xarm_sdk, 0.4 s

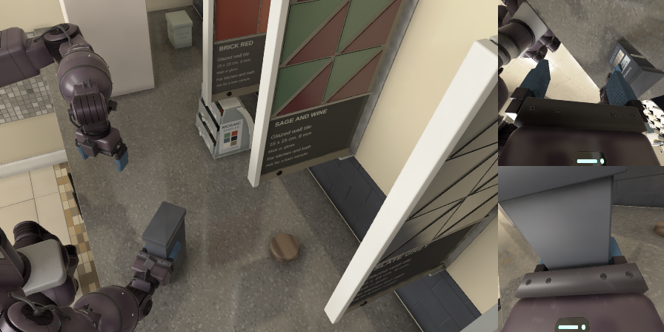R 553 -356 1048, 70 71 11, 71 -70 0, 58. L 466 -153 1223, 2 1 -100, 71 -70 1, 94. Camera 429 -949 2077, 34 56 -76, 90 -42 9
right.set_servo_cartesian([553.3, -355.6, 1047.5, 0.5, -83.7, -135.3])
right.set_gripper_position(526)
left.set_servo_cartesian([466.1, -153.3, 1223.4, 179.5, -1.4, 45.2])
left.set_gripper_position(850)

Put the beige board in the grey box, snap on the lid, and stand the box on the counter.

right.set_servo_cartesian([553.1, -355.5, 1045.9, -0.3, -83.4, -134.4])
right.set_gripper_position(438)
left.set_servo_cartesian([465.8, -153.2, 1223.2, 179.6, -1.4, 45.2])
